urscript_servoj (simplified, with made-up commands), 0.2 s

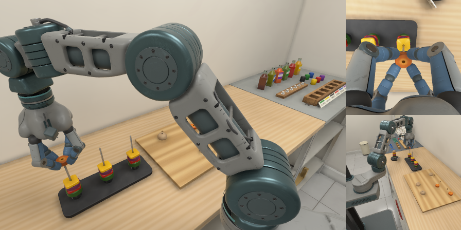R joints -26 -9 32 67 0 81 -9, 584 336 164, 0 0 -100, 72 69 0, 26, tips 0 -23 156, 22 0 156, 0 22 156, -21 0 156. Torso joints 581. Base. Camera 115 343 516, 67 -53 -52, -62 -78 -1
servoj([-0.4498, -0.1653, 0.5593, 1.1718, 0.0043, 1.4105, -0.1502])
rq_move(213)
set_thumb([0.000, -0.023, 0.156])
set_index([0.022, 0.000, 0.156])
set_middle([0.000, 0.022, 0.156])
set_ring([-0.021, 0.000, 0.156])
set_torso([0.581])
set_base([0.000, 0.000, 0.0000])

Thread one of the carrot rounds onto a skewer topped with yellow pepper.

servoj([-0.4433, -0.1728, 0.5641, 1.2278, 0.0026, 1.3500, -0.1473])
rq_move(237)
set_thumb([0.000, -0.014, 0.152])
set_index([0.006, -0.001, 0.149])
set_middle([0.003, 0.007, 0.149])
set_ring([-0.009, -0.001, 0.150])
set_base([0.000, 0.000, 0.0003])
